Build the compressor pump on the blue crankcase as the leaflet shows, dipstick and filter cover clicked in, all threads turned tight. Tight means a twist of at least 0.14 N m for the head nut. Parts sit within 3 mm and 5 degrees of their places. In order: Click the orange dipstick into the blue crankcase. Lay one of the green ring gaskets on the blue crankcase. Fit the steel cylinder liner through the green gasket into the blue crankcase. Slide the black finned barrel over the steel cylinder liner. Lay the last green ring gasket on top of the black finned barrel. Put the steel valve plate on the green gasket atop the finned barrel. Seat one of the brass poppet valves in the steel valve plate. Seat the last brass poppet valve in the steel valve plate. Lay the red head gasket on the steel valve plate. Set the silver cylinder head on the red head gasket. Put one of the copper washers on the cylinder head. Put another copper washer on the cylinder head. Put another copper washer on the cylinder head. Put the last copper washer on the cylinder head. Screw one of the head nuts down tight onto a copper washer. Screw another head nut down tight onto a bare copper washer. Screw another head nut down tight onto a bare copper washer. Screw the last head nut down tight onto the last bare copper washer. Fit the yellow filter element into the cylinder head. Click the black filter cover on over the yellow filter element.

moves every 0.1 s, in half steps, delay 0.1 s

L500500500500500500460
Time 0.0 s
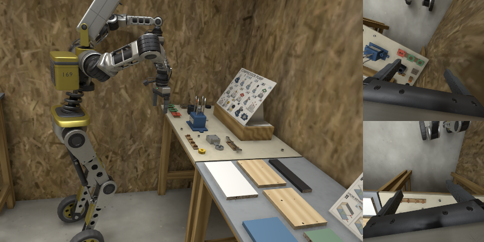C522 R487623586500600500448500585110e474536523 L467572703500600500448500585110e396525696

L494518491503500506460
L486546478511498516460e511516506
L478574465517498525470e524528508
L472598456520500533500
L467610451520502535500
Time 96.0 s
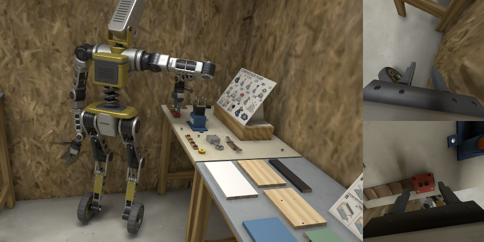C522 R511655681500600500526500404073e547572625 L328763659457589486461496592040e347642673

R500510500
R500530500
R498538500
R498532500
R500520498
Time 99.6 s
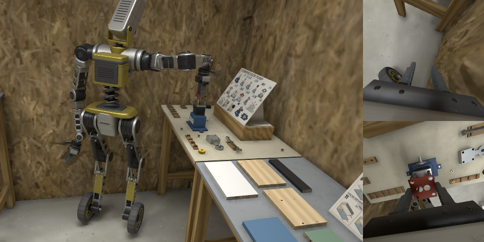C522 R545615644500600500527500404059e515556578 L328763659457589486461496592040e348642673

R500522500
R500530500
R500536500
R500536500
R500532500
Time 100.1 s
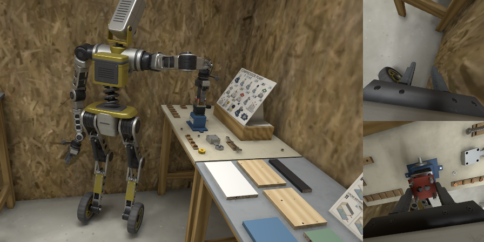C522 R545623644500600500527500404059e516557579 L328763659457589486461496592040e348642673

R500524500e504510501
hold
hold
R500500500500500500517
hold
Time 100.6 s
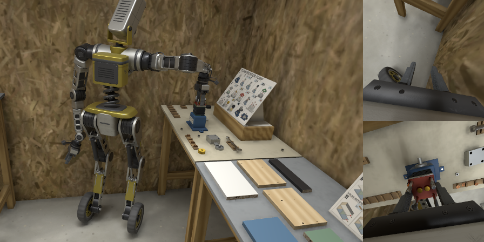C522 R545628644500600500528500404059e517558579 L328763659457589486461496592040e348642673

hold
hold
R500496500
R500474500
R500448500
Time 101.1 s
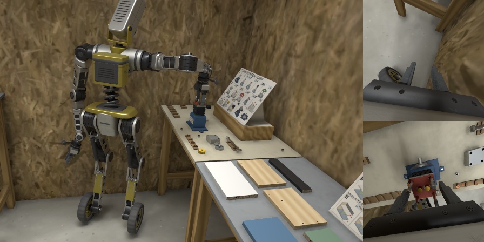C522 R545627644500600500527500404076e517558579 L328763659457589486461496592040e348642673

R500434500
R500432500
R500438500
R500446500e500498500
R500468500
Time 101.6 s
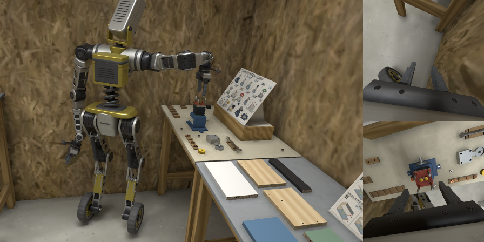C522 R545609644500600500527500404076e515555578 L328763659457589486461496592040e348642673

hold
hold
hold
hold
B497500505
B493500514
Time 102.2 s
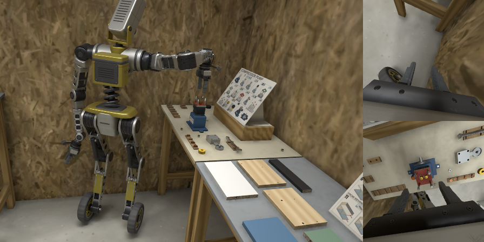C522 R545607644500600500528500404076e515555578 L328763659457589486461496592040e348642673

B488500525
R500500500 L500500498 B483499534
B479499543
R500500500 B475499551
R498500502500498500500 B471499559
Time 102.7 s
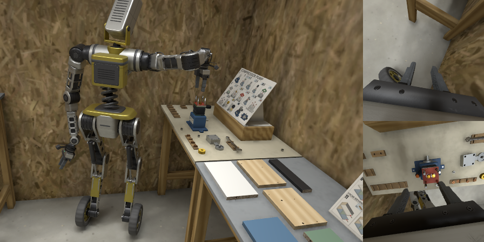C522 R542607651500600500539500408076e520555582 L325763639459589481450496587040e343642658

B468498565
B466498570
B464497574
B463497577
L500500498 B462497578
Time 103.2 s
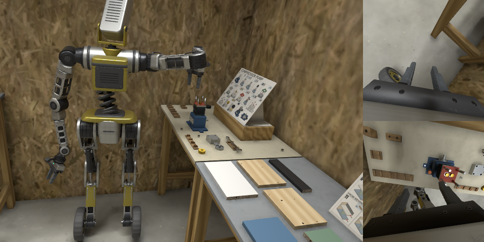C522 R532607666500600500563500422076e530555592 L326763596465589470429496570040e339642620

B462497578
B463498576
B464498574
B466498570
B468498565
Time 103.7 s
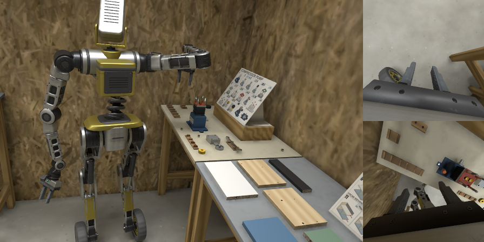C522 R517607677500600500583500444076e536555607 L341763550476589462412496546040e346642577

B471498559
L500500502 B475498552
B479499543
B483500534
R502500500 B488500525
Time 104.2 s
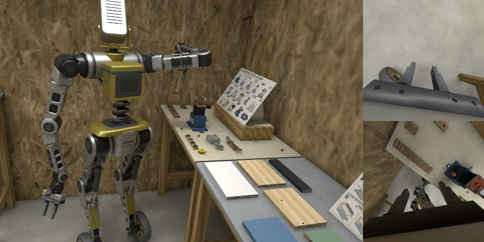C522 R506607683500600500593500462076e539555618 L359763523484589457404496528040e360642548

L498500500 B493500515
R502500500
B500500496
B500500489
B500500483
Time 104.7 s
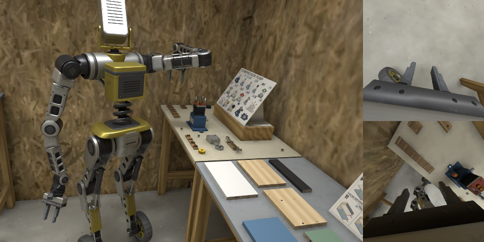C522 R505607682500600500594500465076e539555620 L362763519485589457403496525040e363642542

B500500476
R500500500500502500500 L500500502 B500500470
B500500464
B500500457
L500500500 B500500451
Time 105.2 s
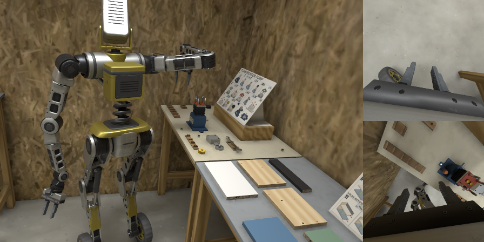C522 R516607674500600500589500454076e543555609 L356763527480589459407496536040e360642550

R502500500 B500500446
B500500442
L498500500 B500500437
B500500432
B500500429
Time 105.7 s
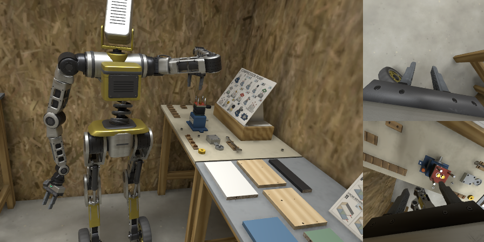C522 R536607652500600500576500435076e547555584 L347763546472589464417496556040e356642566

R500500498 B500500426
B500500423
B500500421
B500500419
B500500418
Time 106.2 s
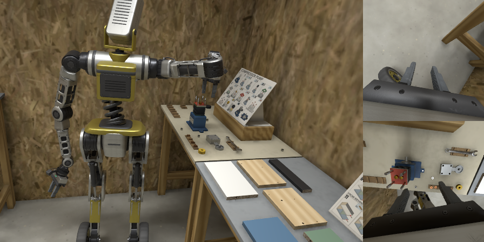C522 R554607619500600500554500416076e545555551 L342763573462589474437496578040e357642588

B500500418
B500500418
B500500419
B500500420
B500500422
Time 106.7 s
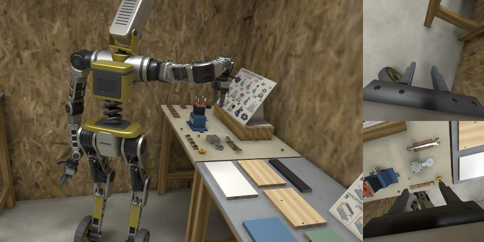C522 R561607578500600500524500403076e531555517 L345763601456589487465496593040e365642612

B500500424
B500500427
B500500430
B500500434
B500500439
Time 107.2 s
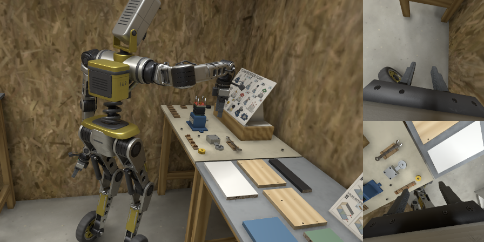C522 R557607542500600500496500400076e510555491 L356763625454589500492496600040e378642630

B500500444
B500500449
R500500502 B500500454
B500500460
B500500466
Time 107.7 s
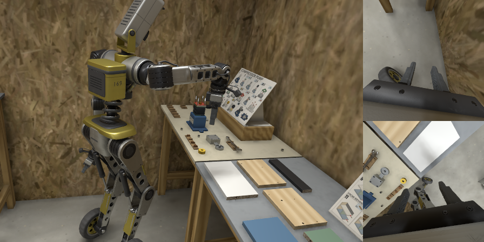C522 R547607518500600500476500403076e490555477 L368763640455589510513496599040e390642640

L500500498 B500500473
B500500479
B500500486
R502500502 B500500493
hold
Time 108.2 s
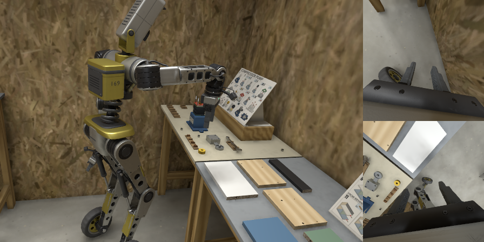C522 R542607509500600500468500405076e481555472 L373763645456589513521496598040e397642644

hold
hold
hold
R507514527500508500500
R516530556500518500500
R522544581500526500500
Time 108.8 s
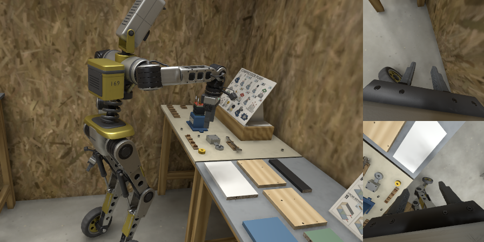C522 R543608511500600500465500406076e483555472 L373763645456589513521496598040e397642644

R525552597500530500500
R529556605500532500500
R529556609500534500500
R529556609500534498500
R529556607502534498500
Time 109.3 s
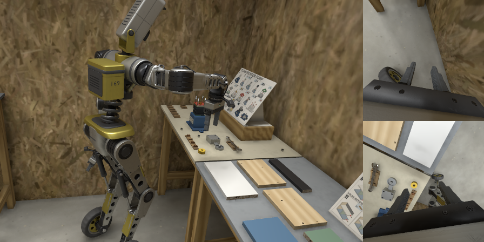C522 R550622537499600500440499420076e512558478 L373763645456589513521496598040e397642644

R529556607502534500500
R529556607500534500500
R529556607500534498500
R529556607502534498500
R529556605502534500500e554556596
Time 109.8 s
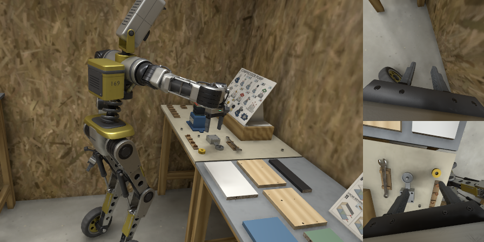C522 R559638567500600500418499443076e539575498 L373763645456589513521496598040e397642644

R527552597500530500500
R524538577500524498500
R515528552500516498500
R508514525502508498500
hold
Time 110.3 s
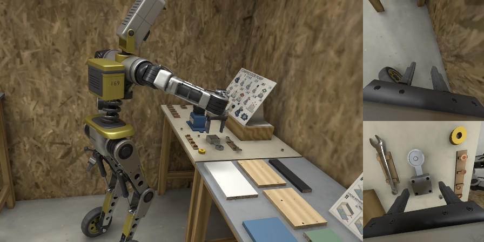C522 R565651591499600499406499465076e549588521 L373763645456589513521496598040e397642644

hold
R500498500500500500500
hold
R502510502
R502528502
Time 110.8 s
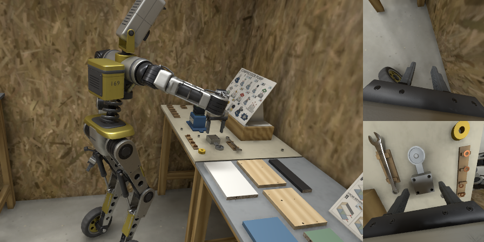C522 R565651591500600500406500466076e549588522 L373763645456589513521496598040e397642644

R502542502
R502548500
R500542500
R500530500
R500518500
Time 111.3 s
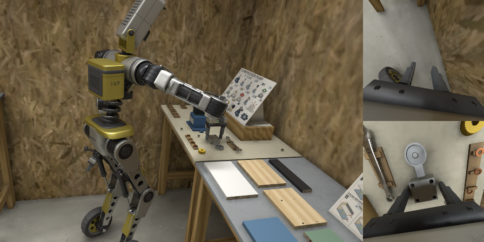C522 R566661592500600500406500466076e549592523 L373763645456589513521496598040e397642644

hold
hold
hold
R500500500500500500460
R500500500500500500460
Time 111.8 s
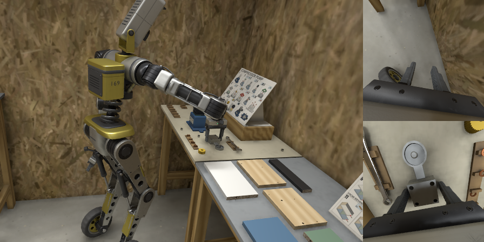C522 R566664592500600500406500466076e549593524 L373763645456589513521496598040e397642644

R500500500500500500460
R500500500500500500490
R500486500500500500490
R500462500500500500490
R498436511
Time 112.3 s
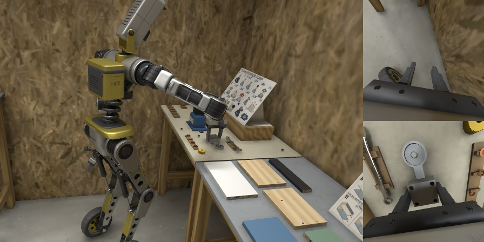C522 R565663592500600500406500466060e549592523 L373763645456589513521496598040e397642644

R490418524
R485408539500502500500e515474528
R480400550
R476400557500502500500
R473404566500502500500
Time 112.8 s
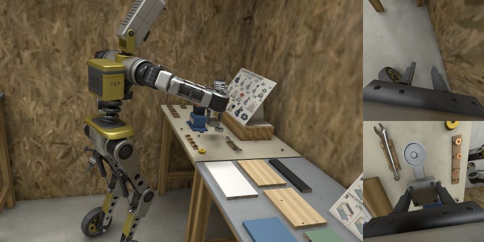C522 R562638601500600500405500467060e552586528 L373763645456589513521496598040e397642645

R470410574500504500500
R470416581500504500500
R466422583e503452589
R465426587500502500500e499430586
R463444592500504500500e488442592
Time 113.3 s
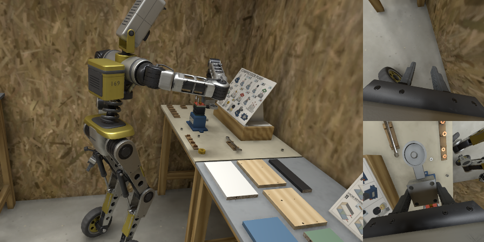C522 R553614623500600500405500470060e554578550 L373763645456589513521496598040e397642644

R460472596500504500500e478472595
R464498586502504500500e476492581
R476516559
R487518533
R494508513
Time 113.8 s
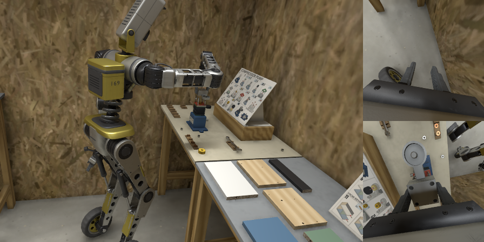C522 R545611644500600500404500473060e549571573 L373763645456589513521496598040e397642644

hold
hold
hold
R505502491498500500500
R508504486
R506508489
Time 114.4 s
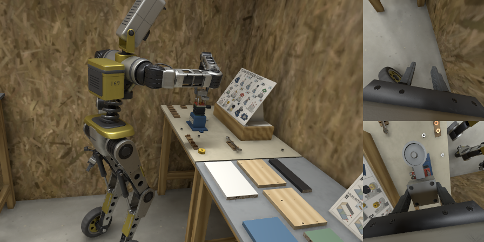C522 R545612644500600500404500473060e549571574 L373763645456589513521496598040e397642644

R501514496
R500520500
R500524500
R500530500
R500536500
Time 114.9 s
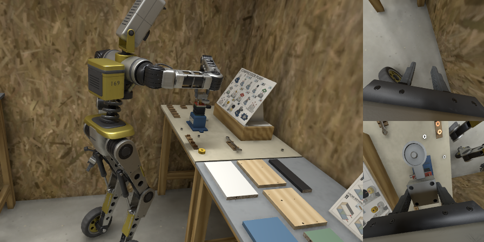C522 R545617643500600500404500473060e550574572 L373763645456589513521496598040e397642644

R500534500
R500528500
R500514500
hold
hold
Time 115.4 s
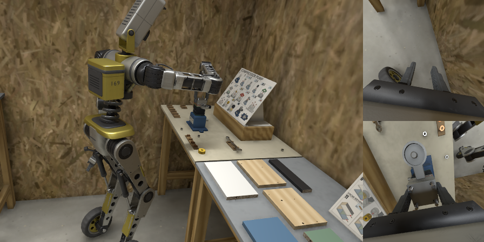C522 R545625643500600500404500473060e549578572 L373763645456589513521496598040e397642644

R500500500500500500512
hold
hold
hold
R500496500
R500476500
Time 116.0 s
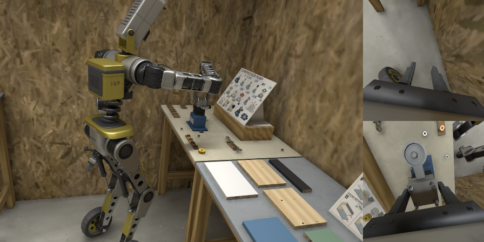C522 R545625643500600500404500473072e549578572 L373763645456589513521496598040e397642644

R500454500
R500442500
R499438496500496500500e503464504
R492446479500480500500
R484460458500458500500e513470467
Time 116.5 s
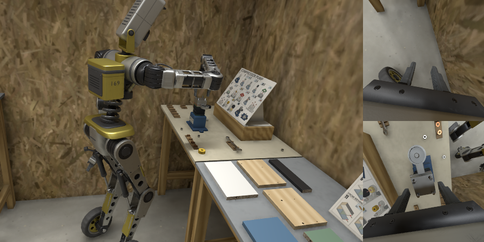C522 R545613643500600500404500472072e550572572 L373763645456589513521496598040e397642644

R479486439500438500500e519478444
R474514423500422500500e520500429
R471540414498414500500e517522422
R468558412498410500500e512532419
R471572414500412500500e506536420
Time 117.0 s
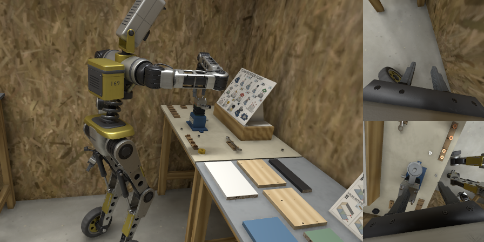C522 R539612625501600500438500421072e554570556 L373763645456589513521496598040e397642644

R474582421500420502500e501536423
R476594435498432502500e497536436
R481602449498446500500e492546453
R484604458500458500500
R488598468500466500500
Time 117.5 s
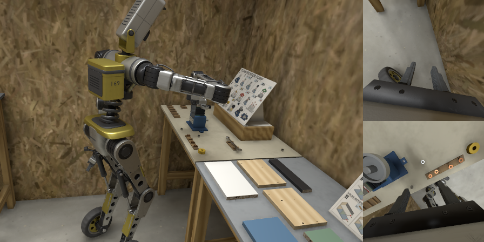C522 R532636606500600500504500400072e554581537 L373763645456589513521496598040e397642644

R494578477500476500500
R495552485500484500500
R497526492
R500508498
hold
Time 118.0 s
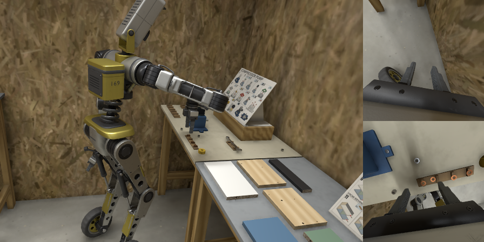C522 R530654600500600500525500403072e552588532 L373763645456589513521496598040e397642644

hold
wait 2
R500500500500500500460
R500500500500500500460
R500500500500500500465
hold
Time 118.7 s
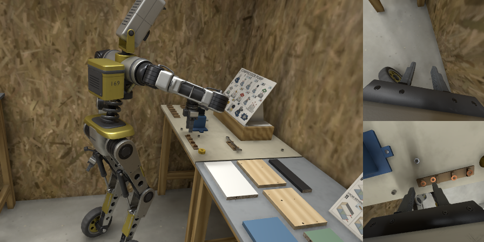C522 R530654600500600500525500403032e552588532 L373763645456589513521496598040e397642644

hold
hold
R500510500
R498530500
R498538500
R500532500
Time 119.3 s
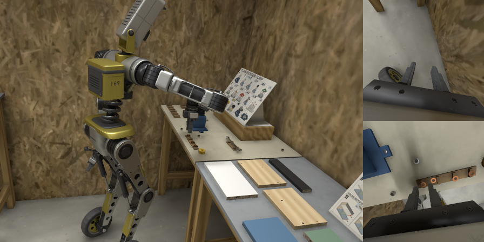C522 R530656600500600500525500403025e552589532 L373763645456589513521496598040e397642644

R500518500
R498508500
hold
hold
hold
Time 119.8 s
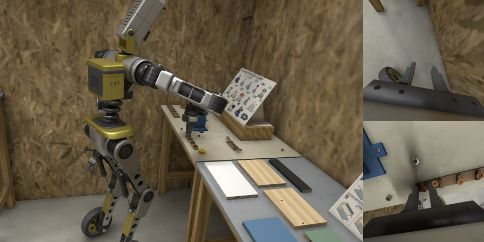C522 R530662600500600500525500403025e551591533 L373763645456589513521496598040e397642644

R500498500500500500487
hold
hold
hold
R500486500
R500460502
